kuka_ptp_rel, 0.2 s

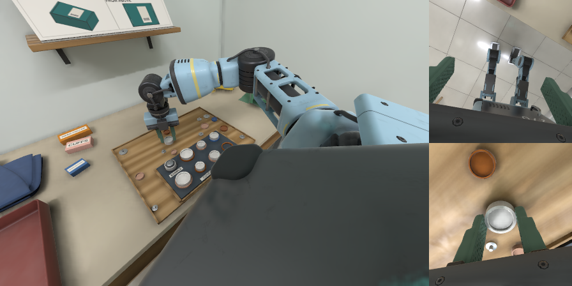R joints 131 53 -107 91 -85 80 -102, 560 -342 32, 0 1 -100, -67 -75 -1, 37. L joints 156 34 -78 115 130 -104 88, 345 122 320, 0 0 -100, 0 -100 0, 110. Torso joints 333. Base. Head -60 45. Camera 179 -70 436, 36 -61 -71, -86 -51 0

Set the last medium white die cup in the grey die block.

R: PTP_REL {A1 1.79, A2 1.12, A3 0.94, A4 1.32, A5 0.73, A6 2.33, A7 0.19}
R: GRIP(33.4)
L: PTP_REL {A1 0.03, A2 -0.02, A3 0.01, A4 0.02, A5 0.03, A6 0.01, A7 0.05}
